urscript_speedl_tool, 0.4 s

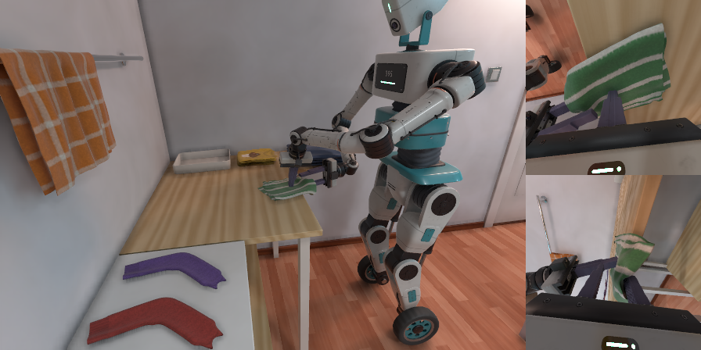R 149 518 1112, -93 6 -36, 5 100 2, 46. L 96 523 1100, -11 93 36, -99 -8 -11, 0. Base. Camera 1322, -2 40 92, 100 6 0

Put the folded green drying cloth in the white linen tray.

speedl(in_tool([0.000, 0.001, -0.021, 0.00, 0.00, 0.00]), a=5) # right
rq_move(164) # right
speedl(in_tool([0.000, 0.000, 0.000, 0.00, 0.00, 0.00]), a=5) # left
rq_move(255) # left
set_base([0.000, 0.000, 0.000])
